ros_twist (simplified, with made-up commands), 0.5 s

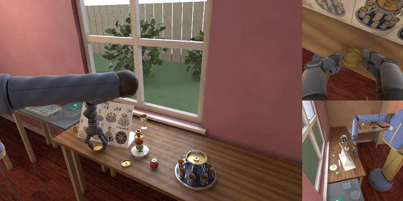R 630 -176 38, 0 -1 -100, 45 -89 1, 49, tips 0 -38 176, 15 33 178, -15 33 178. Base. Camera -63 -1069 898, 75 49 -44, 53 -85 -4

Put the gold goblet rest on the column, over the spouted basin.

twist: {linear: {x: 0.005, y: -0.045, z: 0.081}, angular: {x: 0.00, y: 0.00, z: -0.06}}
gripper: {position: 0.034}
thumb: {thumb_x: 0.000, thumb_y: 0.000, thumb_z: 0.000}
index: {index_x: 0.000, index_y: 0.000, index_z: 0.000}
middle: {middle_x: 0.000, middle_y: 0.000, middle_z: 0.000}
cmd_vel: {linear: {x: 0.000, y: 0.000}, angular: {z: 0.000}}
